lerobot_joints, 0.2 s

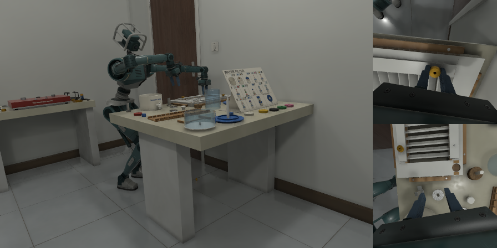R joints 102 44 -93 103 -77 76 170, 476 -124 914, 10 28 -96, 93 -36 0, 48. L joints 84 42 -89 64 87 -86 -16, 578 324 792, 0 0 -100, 63 78 0, 24. Torso joints 270. Base. Camera 1205 -1986 1055, -33 92 -22, 94 32 -6
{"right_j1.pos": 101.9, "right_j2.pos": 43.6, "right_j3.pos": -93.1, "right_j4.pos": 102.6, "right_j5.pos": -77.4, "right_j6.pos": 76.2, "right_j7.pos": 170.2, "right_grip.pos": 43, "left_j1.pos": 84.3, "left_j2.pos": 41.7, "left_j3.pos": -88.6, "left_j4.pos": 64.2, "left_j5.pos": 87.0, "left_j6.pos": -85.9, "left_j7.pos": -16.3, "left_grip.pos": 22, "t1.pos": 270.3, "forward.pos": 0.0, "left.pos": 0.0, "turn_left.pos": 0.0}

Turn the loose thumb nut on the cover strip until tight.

{"right_j1.pos": 101.7, "right_j2.pos": 43.6, "right_j3.pos": -93.2, "right_j4.pos": 102.7, "right_j5.pos": -77.5, "right_j6.pos": 76.0, "right_j7.pos": 170.2, "right_grip.pos": 43, "left_j1.pos": 83.8, "left_j2.pos": 41.3, "left_j3.pos": -87.8, "left_j4.pos": 63.7, "left_j5.pos": 86.4, "left_j6.pos": -86.5, "left_j7.pos": -44.7, "left_grip.pos": 0, "t1.pos": 270.7, "forward.pos": -0.2, "left.pos": -0.1, "turn_left.pos": 0.0}
